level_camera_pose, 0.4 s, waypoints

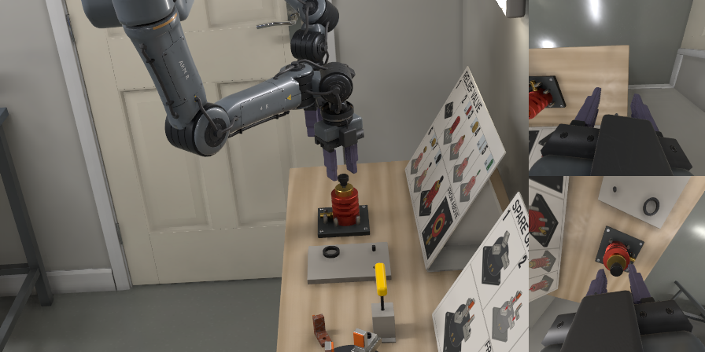R 68 904 1600, 0 100 0, -88 0 -48, 40. L 25 910 1842, 0 100 0, 28 0 96, 56. Base. Camera 1043, -6 49 87, 99 11 0
R517726650500600500412500452040 L506728711500600500528500596056 B500500500

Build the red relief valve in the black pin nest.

R512711647500600500412500452040
